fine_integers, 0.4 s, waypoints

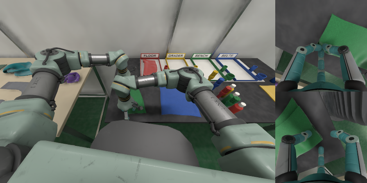R 339 105 848, -6 -5 -100, -62 78 0, 59, tips 0 -38 147, 32 19 147, -33 19 147. L 551 164 858, 9 -3 -100, -28 -96 0, 2, tips 0 12 144, 6 -3 142, -7 -4 143. Base. Head 8 52. Camera 101 12 1381, 61 9 -79, 14 -99 0
33869,10533,84777,10110,-28919,421,5886,0,-3764,14682,3191,1878,14668,-3256,1885,14660,55127,16394,85803,30933,-4460,1397,176,0,1152,14388,574,-318,14235,-740,-429,14314,0,0,0,1409,9078

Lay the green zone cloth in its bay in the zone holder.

33934,10516,83778,10097,-28920,417,5941,0,-3804,14676,3209,1904,14661,-3294,1893,14653,55133,16375,85797,30934,-4462,1396,446,0,-291,13532,-1207,639,12994,1140,615,12978,15,-8,1,1404,9075
